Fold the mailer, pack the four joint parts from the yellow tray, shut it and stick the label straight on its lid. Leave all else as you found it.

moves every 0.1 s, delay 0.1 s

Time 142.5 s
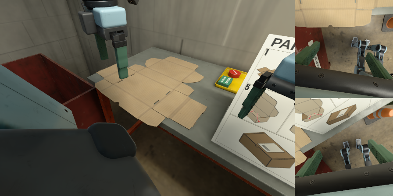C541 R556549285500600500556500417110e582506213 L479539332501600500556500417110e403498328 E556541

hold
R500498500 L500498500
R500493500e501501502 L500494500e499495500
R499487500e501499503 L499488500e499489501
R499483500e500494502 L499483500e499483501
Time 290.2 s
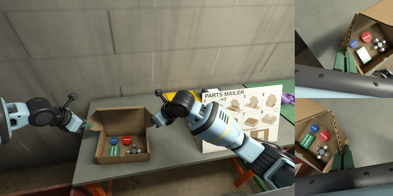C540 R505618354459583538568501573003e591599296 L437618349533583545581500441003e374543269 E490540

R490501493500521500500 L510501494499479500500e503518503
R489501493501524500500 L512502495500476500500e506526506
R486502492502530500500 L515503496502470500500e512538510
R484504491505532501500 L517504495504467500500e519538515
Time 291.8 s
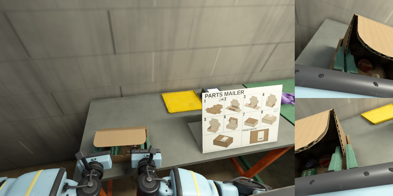C540 R497632340494524597600504505018e577617278 L448631337487524596599495514003e387585269 E490540

hold
hold
hold
R500500497498500499500
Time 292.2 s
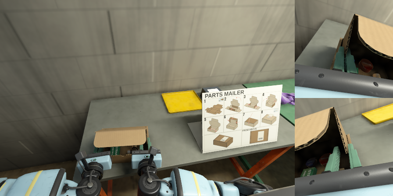C540 R497632340493524597600504506021e578617278 L448631337488524596599495514003e387585269 E490540

R501497487493500499500
R506493478486499498500e505500498
R516490473477498495500e512496502
R528487478471495491504e518494502
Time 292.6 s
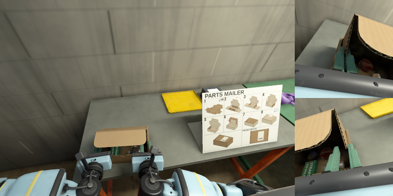C540 R499631333493539592600502507021e579618277 L449631337488524596599495514003e387585269 E490540

R539486491469491487500e521496496
R543483502470486484510e518495499
R532475508474480482500e508485520
R517468509478475481512e498475540
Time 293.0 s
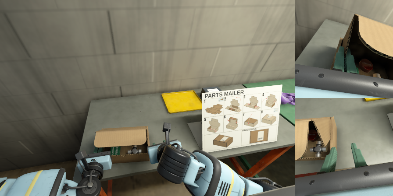C540 R514624330492575565596489525035e587616277 L448632337488524596599495514003e387585269 E490540

R505467509482474481500
R499468509485474483500e491461548
R491471508486472485511e497446551
R482477507484468486500e495437550
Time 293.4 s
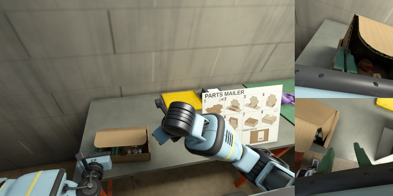C540 R516610333493591541573477564053e585603294 L449631336488524596599495514003e387585269 E490540

R471484505482465488512e485438543
R461492503481462490500e474443535
R455497502481463493510e464448528
R452499502482465494500e454453521
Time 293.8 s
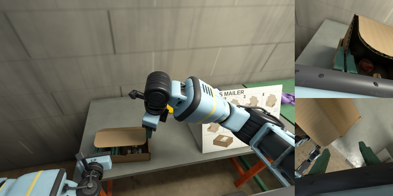C540 R502605334495599512525489596076e579577313 L449631337488524596599496514003e387585269 E490540

R450501502486472495500e446466512
R446504501492483497503e442482503
R450507499496492499500e448494497
R462506499
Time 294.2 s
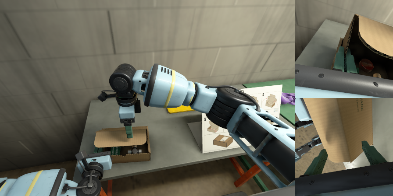C540 R480606335501600493491507599083e557563319 L449632337488524596599496514003e387585269 E490540

R478504500
R491502500
hold
hold
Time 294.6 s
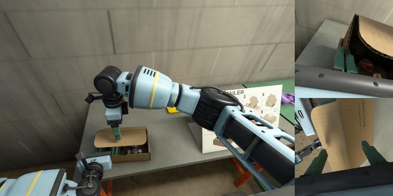C540 R472607334501600493490507599083e546562318 L448632337488524596599496514003e387585269 E490540

R500501501
hold
R501505500499501500500
R503513498497502500500
R504519498495503500497
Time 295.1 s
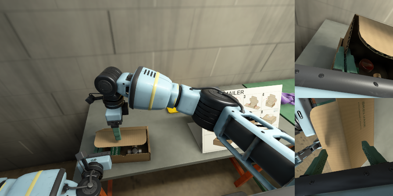C540 R472608334501600492491508599083e546563318 L449632337488524596599496514003e387585269 E490540

R502522499494502499500
R500521501493500499500
R499521504493500500500
R499519507494500500497
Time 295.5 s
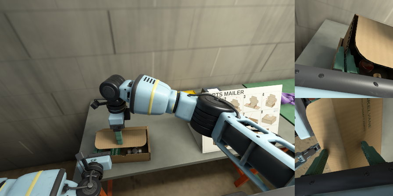C540 R473617334502598482493518598080e545567316 L449632337488524596599496514003e387585269 E490540

R499517509495500500500
R500518510
R500515511
R501511509501500499500
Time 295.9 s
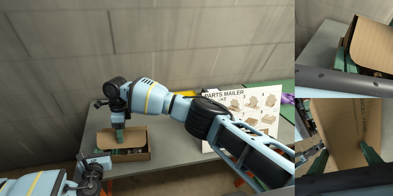C540 R473622338501597477493523597077e541569315 L448633337488524596599496514003e387585269 E490540

R501507505501500499497
L500498501501499501516
hold
hold
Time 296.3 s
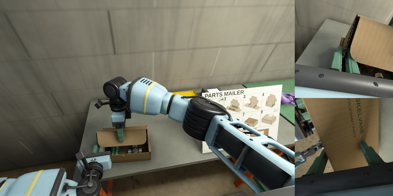C540 R473623340502597477493523597076e539569314 L448632337487524596599497514016e387585270 E490540

hold
hold
hold
L502498495496500499500
L504495484490500499500
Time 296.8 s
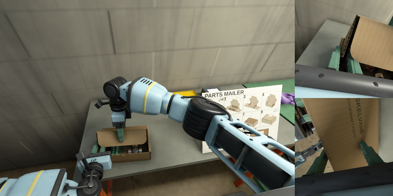C540 R473623340502597477493523597076e539569314 L448632337487524596599497515018e387585270 E490540

R500507500503500500500 L498490474482502499503e483482495
R500511499507501501500 L487485469474505501500e470465490
R501516498510501501495 L473483475470507503504e461451483
R501517497511500501500 L461488486469510505500e461445475
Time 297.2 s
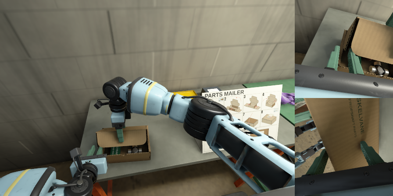C540 R472623339501598481493519598076e540569315 L446629328489547588599501512021e380577267 E490540

R501516498511500500500 L453489496471512506512e466445471
R501515499511500500500 L451483503474512508500
R501514498511500500500 L452477507475513509511
R502513497511500501500e510504501 L460469514477515511500
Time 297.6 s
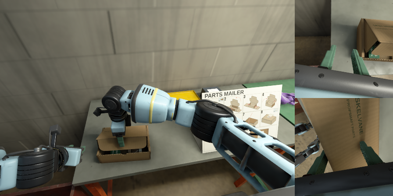C540 R473628338501600498493502600074e546572315 L427622325494578563599513493038e366555257 E490540

R502513497512500501503e510503501 L468462523479518514507
R502513495512500501500 L484457533482522517500
R502513493510500501511 L500453541484525518507
R502510491501500500500 L511452544486525518500
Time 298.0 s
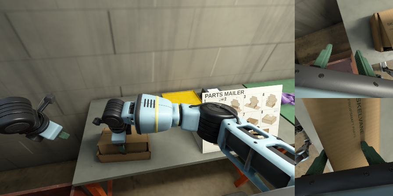C540 R473632336499599516493484598079e550574315 L414606334490592539589525462056e367538259 E490540

R502507490490500499506 L517452544488523517500e545469545
R501508490483500499500 L528458538491517512500e547473540
R501509492482500499500 L541465532495509507500
R501511493487500499500 L542476524498504504500
